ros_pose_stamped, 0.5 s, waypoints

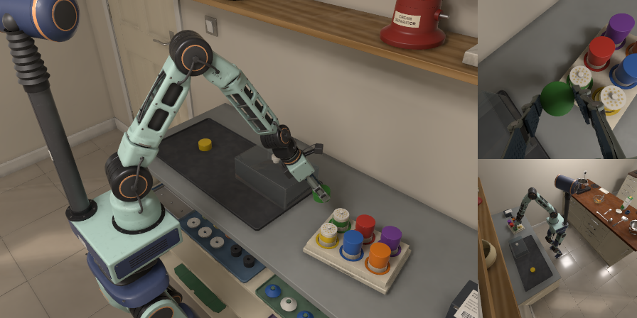R 551 -231 966, 48 -25 -84, -46 -89 -1, 57. Base. Camera -310 -869 1865, 52 62 -59, 75 -66 -5
pose: {position: {x: 0.5514, y: -0.2312, z: 0.9661}, orientation: {x: 0.931, y: -0.230, z: 0.274, w: 0.064}}
gripper: {position: 0.0567}
base: {forward: 0.0000, left: 0.0000, turn_left: 0.000}

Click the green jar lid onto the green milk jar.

pose: {position: {x: 0.5620, y: -0.2987, z: 0.9651}, orientation: {x: 0.911, y: -0.294, z: 0.276, w: 0.089}}
gripper: {position: 0.0469}
base: {forward: 0.0000, left: -0.0001, turn_left: 0.000}
